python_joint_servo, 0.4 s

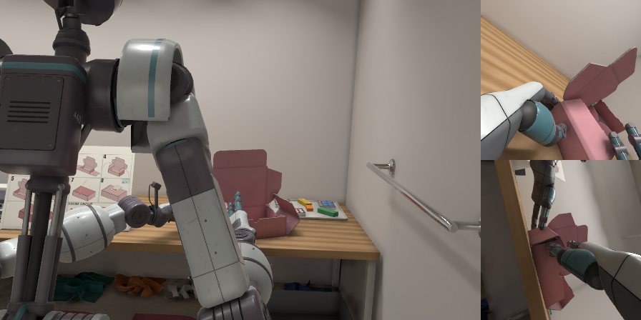R joints -14 19 12 128 -69 -12 50, 499 -421 846, 74 -53 -42, 66 43 62, 59, tips 89 107 107, 46 179 118, 7 194 120. L joints 39 14 -50 107 12 -34 93, 596 -254 847, 3 -95 -32, -99 -7 11, 51, tips 23 -55 150, 30 -126 155, 6 -127 154. Torso joints 474. Base. Camera -930 -379 1329, 98 1 -17, 2 -100 3
right.servo_j([-0.251, 0.337, 0.212, 2.236, -1.210, -0.210, 0.869])
right.gripper.move(0.059)
right.move_thumb(0.089, 0.107, 0.107)
right.move_index(0.046, 0.179, 0.118)
right.move_middle(0.007, 0.194, 0.120)
left.servo_j([0.676, 0.244, -0.878, 1.860, 0.217, -0.586, 1.616])
left.gripper.move(0.051)
left.move_thumb(0.023, -0.055, 0.150)
left.move_index(0.030, -0.126, 0.155)
left.move_middle(0.006, -0.127, 0.154)
torso.move(0.474)
base.move(0.000, 0.000, 0.000)

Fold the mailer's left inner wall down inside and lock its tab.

right.move_thumb(0.090, 0.107, 0.107)
right.move_index(0.047, 0.181, 0.114)
right.move_middle(0.007, 0.195, 0.120)
left.gripper.move(0.045)
left.move_thumb(0.023, -0.054, 0.151)
left.move_index(0.029, -0.120, 0.156)
left.move_middle(0.006, -0.125, 0.155)
